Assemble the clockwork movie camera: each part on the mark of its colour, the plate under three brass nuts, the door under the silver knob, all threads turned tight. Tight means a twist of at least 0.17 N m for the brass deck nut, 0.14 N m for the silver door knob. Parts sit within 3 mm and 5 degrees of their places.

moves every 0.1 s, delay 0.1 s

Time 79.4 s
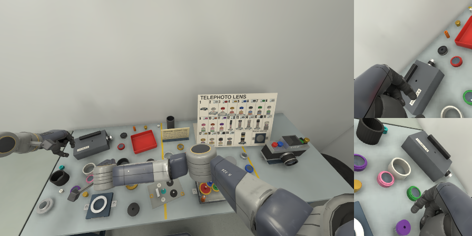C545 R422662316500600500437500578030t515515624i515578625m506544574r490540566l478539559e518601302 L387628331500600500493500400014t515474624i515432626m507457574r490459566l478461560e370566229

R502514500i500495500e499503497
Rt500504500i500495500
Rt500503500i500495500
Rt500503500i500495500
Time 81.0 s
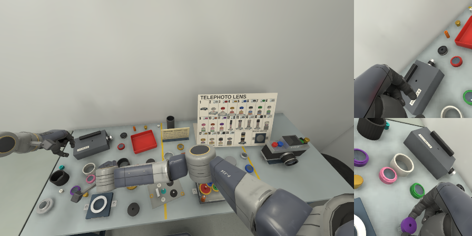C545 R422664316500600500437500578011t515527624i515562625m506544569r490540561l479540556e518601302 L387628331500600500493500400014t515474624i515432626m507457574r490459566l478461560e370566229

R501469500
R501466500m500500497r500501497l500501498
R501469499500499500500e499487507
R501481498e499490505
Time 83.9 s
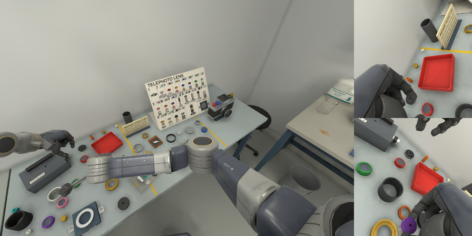C545 R423650316500600500437500577011t515527624i515562625m506545563r490543556l478542551e520596307 L387628331500600500493500400014t515474624i515432626m507457574r490459566l478461560e370566229

R543498517500507500500
R554497522500508500500e545508510
R559497522500509500500e549506508
R559497522500510500500e549507503
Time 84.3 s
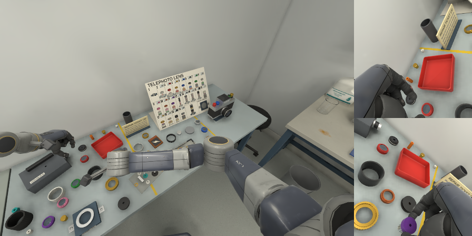C545 R443649324500600500446500584011t515527624i515562625m506545563r490543556l478542551e539600310 L387628331500600500493500400014t515474624i515432626m507457574r490459566l478461560e370566229

R558497522500510500500e548507499
R558498523500510499500e548505495
R558499523500510499500e547504492
R558499523500510500500e546503489
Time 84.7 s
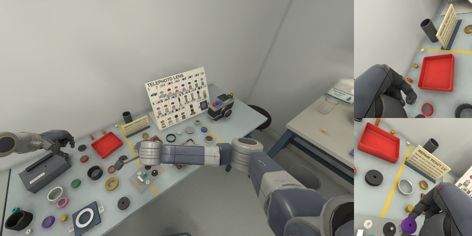C545 R468648334500600500459500591011t515527624i515562625m506545563r490543556l478542551e561603308 L387628331500600500493500400014t515474624i515432626m507457574r490459566l478461560e370567229

R559499524500510500500e544502486
R559500523500509499500e541500483
R558502523500509499500e538499481
R557503522500510500500e535499480
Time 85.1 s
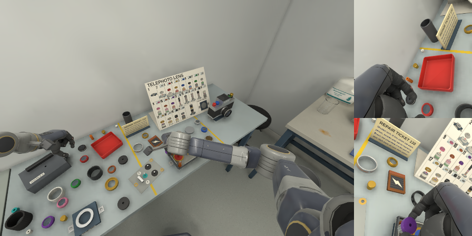C545 R494648345500600500473500596011t515527624i515562625m506545563r490543556l478542551e580604300 L387628331500600500493500400014t515474624i515432626m507457574r490459566l478461560e369566229

R553504521500509500500e530499480
R547506518500508499500e523499482
R535510513500506499500e515501486
R523512509500504500500e509502490
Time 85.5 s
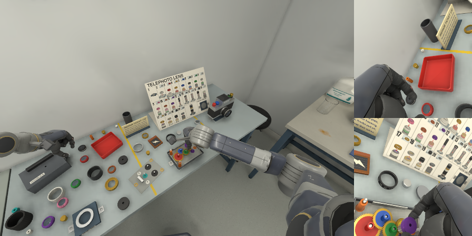C545 R513650353500600500485500599011t515527624i515562625m506545563r490543556l478542551e589603293 L386628331500600500493500400014t515474624i515432626m507457574r490459566l478461560e369567229

R512507504
hold
hold
R500499499
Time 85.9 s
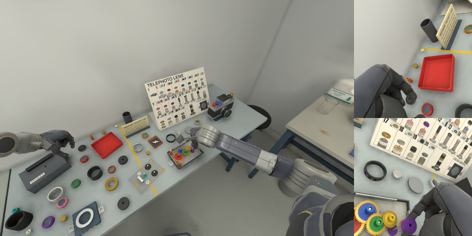C545 R520653355500600500488500599011t515527624i515562625m506545563r490543556l478542551e592604290 L386628331500600500493500400014t515474624i515432626m507457574r490459566l478461560e369567229

hold
R501501501
R501503503
R500504503
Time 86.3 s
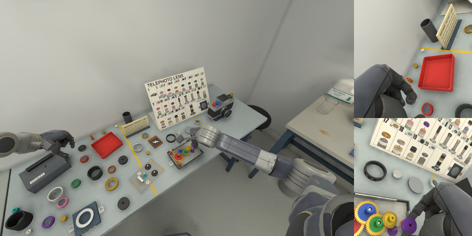C545 R520654356500600500488500599011t515527624i515562625m506545563r490543556l478542551e592604290 L387628331500600500493500400014t515474624i515432626m507457574r490459566l478461560e369567229

R500504501
R501505500
R501505499
R501505499
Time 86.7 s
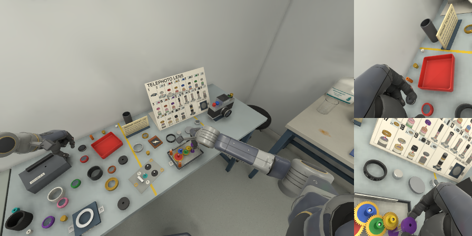C545 R519656357500600500488500599011t515527624i515562625m506545563r490543556l478542551e591605290 L387628331500600500493500400014t515474624i515432626m507457574r490459566l478461560e369567229

R501505499
R501505499
R501505499
R501505499
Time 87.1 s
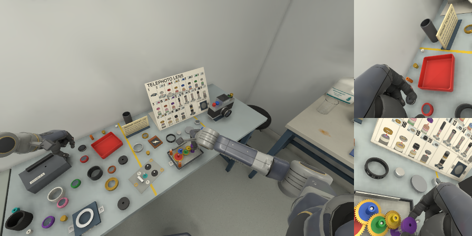C545 R519659357500600500488500599011t515527624i515562625m506545563r490543556l478542551e591606289 L387628331500600500493500400014t515474624i515432626m507457574r490459566l478461560e369567229

R501505499
R501505499
R501505499
R501505499
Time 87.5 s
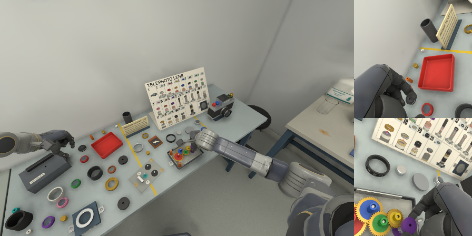C545 R520661357500600500488500599011t515527624i515562625m506545563r490543556l478542551e590607289 L387628331500600500493500400014t515474624i515432626m507457574r490459566l478461560e369567229

R501505499
R501505499
R500503499
R500501499
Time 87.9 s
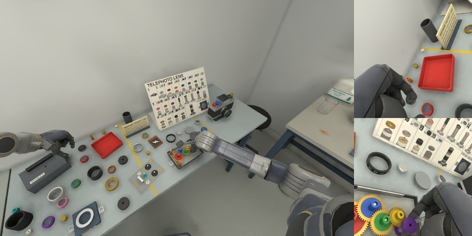C545 R520664357500600500488500599011t515528624i515562625m506545563r490543556l478542551e590608288 L387628331500600500493500400014t515474624i515432626m507457574r490459566l478461560e369567229

hold
hold
Rt500510498i501491498 L498506509500497500500t500505500i500495500
Rt500503499i500497499 L494514521500493500500
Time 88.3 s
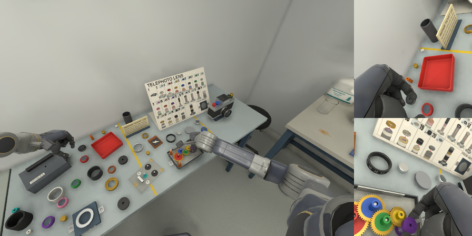C545 R519664357500600500488500599011t514528624i515563625m506545563r490543556l478542551e590608288 L386629333500600500495500400015t515474624i515431626m507457574r490459566l478461560e369567231

Rt500499500i500501500 L490523533500490500500
R500498500t500497500i500502500 L487529541500487501500e503513543
R501491500t500496500i500503500e502495505 L487531545500485501500e507515548
R502483499t500495500i500505500e504491505 L486530546501485500500e511517549
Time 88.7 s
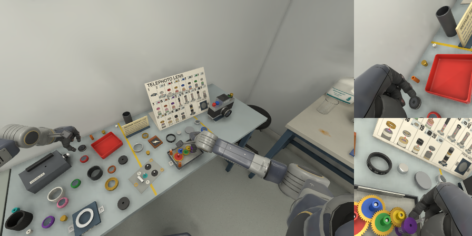C545 R519662357500600500488500599015t514525624i515565626m506545563r490543556l478542551e590607289 L381641350500600499514499401021t515478624i515427626m507457574r490459566l478461560e371573248

R509476498t501493500i500509500m500501503r500498503l500500503e509489502 L486531545501485500500e516518549
R517472497500499500500t501496500m500498507r500498506l501498505 L486531544501485501500e521517549
R532469497500498500500m500498507r500499504l501497504 L488528541501486501500
R544469497500497500500m500498507r500500502l501498504 L489524537501488501500
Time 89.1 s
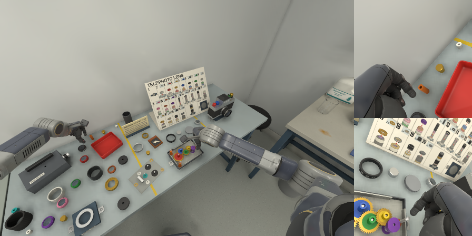C545 R527650356500600500487500599024t515519624i515574626m506544569r490541561l478540555e598602286 L375654370501600499535499406021t515478624i515427626m507457574r490459566l478461560e380580269

R551471496500496500500m500500505r500500502l501499503e533478474 L491519529501490501500
R553474495500496500500e532476471 L494514521501493501500
R554477494499496500500r500500502l500500502e528477469 L497507510501496501500
R554479495499496500500r500500502e524479468 L499501502
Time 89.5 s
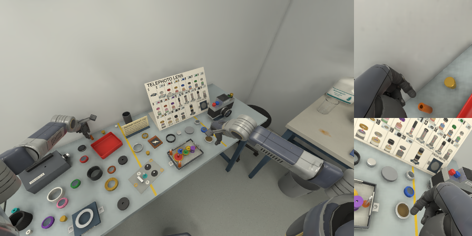C545 R547640354500600500482500598025t515519624i515574626m506543574r490541563l479539558e608595276 L372661379501600500544499410021t515478624i515427626m507457574r490459566l478461560e388584280

R554480495500496500500r500500502e520480469
R553482495500496500500r500500502e516482470
R550484496500497500500e511485475
R545486497500497500500e508488480
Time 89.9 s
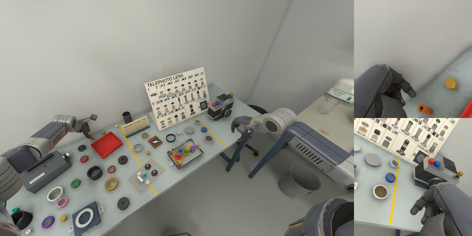C545 R573631353500600500476500597025t515519624i515574626m506544574r490541565l478539559e618584259 L371661380500600500545500411021t515478624i515427626m507457574r490459566l478461560e389585281

R535490497500497500500
R525492497500498500500
R513496498
hold
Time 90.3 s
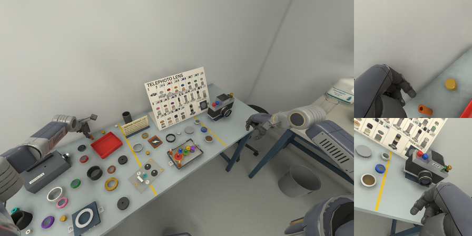C545 R584627352500600500473500596025t515519624i515574626m506544574r490541565l478539559e620582254 L371661380500600500545500411021t515478624i515427626m507457574r490459566l478461560e389585281

R500500499
hold
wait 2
R499499498
hold
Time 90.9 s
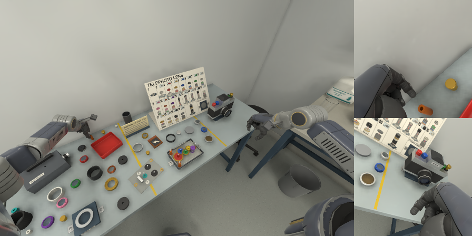C545 R584627352500600500473500596025t515519624i515574626m506544574r490541565l478539559e620582254 L371661380500600500545500411021t515478624i515427626m507457574r490459566l478461560e389585281

hold
R500500499
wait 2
L499512499t500495500i500506500
L498522500
L499517500i500506500
